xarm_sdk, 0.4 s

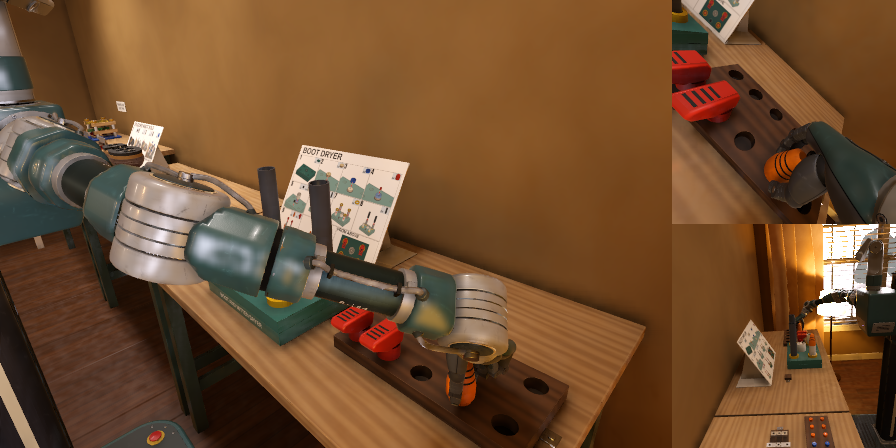R 424 -661 53, -2 7 -100, 96 26 0, 35, tips 15 19 125, 24 69 126, 6 69 126, -10 40 64, -21 39 57. Base. Camera 0 -892 498, 60 71 -37, 75 -66 -5
arm.set_servo_cartesian([423.9, -661.2, 53.0, 180.0, -4.1, 105.2])
arm.set_gripper_position(310)
arm.move_thumb(15.0, 19.2, 124.6)
arm.move_index(24.1, 69.4, 125.6)
arm.move_middle(5.9, 69.1, 125.6)
arm.move_ring(-9.8, 40.2, 63.7)
arm.move_little(-21.3, 39.3, 57.3)
base.move(0.0, 0.0, 0.0)

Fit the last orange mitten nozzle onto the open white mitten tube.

arm.set_servo_cartesian([419.1, -636.1, 118.8, 180.0, -4.1, 109.6])
arm.set_gripper_position(177)
arm.move_thumb(15.9, 34.9, 121.7)
arm.move_index(22.9, 61.4, 123.6)
arm.move_middle(5.8, 60.2, 122.6)
arm.move_ring(-9.8, 40.2, 59.4)
arm.move_little(-20.4, 39.8, 53.8)
base.move(0.0, 0.1, 0.0)
